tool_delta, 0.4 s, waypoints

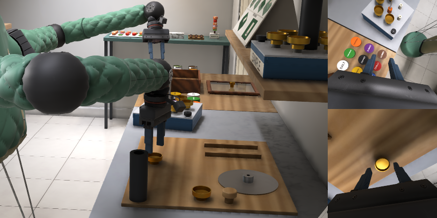R -11 481 1317, 0 100 0, -44 0 -90, 62. L -18 349 2046, 9 88 -47, -98 -1 -19, 37. Base. Camera 547, 1 27 96, 100 -3 0

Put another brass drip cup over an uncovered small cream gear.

R499500539500500500500 L501500500 B500500500
